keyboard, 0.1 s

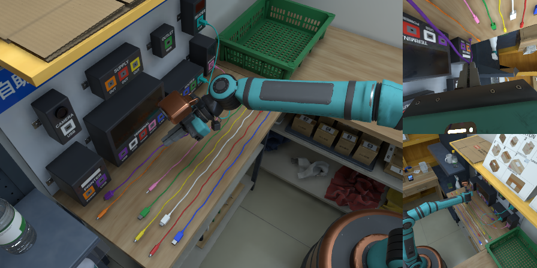R -97 736 570, -77 52 -37, 49 11 -86, 2. Camera 906, 0 78 63, 100 0 0

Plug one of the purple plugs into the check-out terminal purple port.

> d13 f12 s19 l1 x2
